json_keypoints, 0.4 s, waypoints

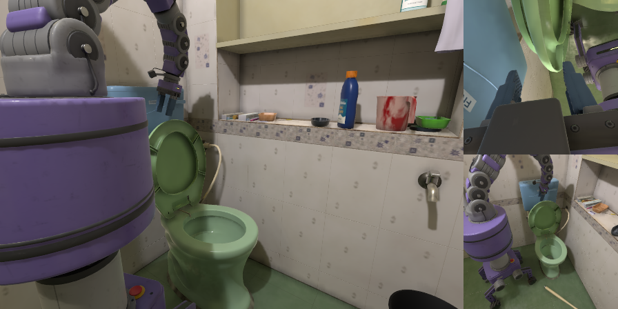R 549 103 862, -13 27 -95, -32 -92 -21, 56. Base. Camera -323 -450 930, 93 27 -26, 28 -96 0
{"arm": {"points": [564.5, 71.2, 976.5, 560.9, 138.5, 870.2, 536.3, 68.5, 853.9]}, "base": [0.0, 0.0, 0.000]}

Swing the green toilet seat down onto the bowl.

{"arm": {"points": [555.8, 75.6, 937.6, 551.7, 139.3, 830.5, 529.8, 76.8, 815.6]}}
